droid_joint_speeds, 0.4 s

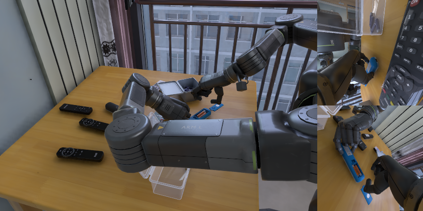R joints 91 42 -96 134 31 -76 71, 445 -72 48, 19 -4 -98, 88 45 15, 19, tips 16 23 105, 17 70 106, 6 43 73, -10 40 65, -21 39 59. L joints 86 28 -89 75 132 -91 -155, 452 47 18, -6 -64 -76, 100 -9 0, 13, tips 12 -34 122, 14 -78 123, 7 -45 63, -10 -43 56, -22 -42 51. Torso joints 173. Base. Camera 51 587 573, 57 -59 -58, -74 -67 -5

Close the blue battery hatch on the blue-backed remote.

[-0.02, -0.14, -0.02, -0.01, 0.06, -0.57, 0.39, 0.76, 0.000, -0.011, 0.004, -0.002, 0.012, 0.006, 0.001, 0.000, 0.002, 0.000, 0.000, 0.000, 0.000, 0.000, 0.000, 0.00, 0.00, 0.00, 0.00, 0.00, 0.00, 0.00, 1.00, 0.000, 0.000, 0.000, 0.000, 0.000, 0.000, 0.000, 0.000, 0.000, 0.000, 0.000, 0.000, 0.000, 0.000, 0.000, 0.001, 0.000, 0.000, 0.000]
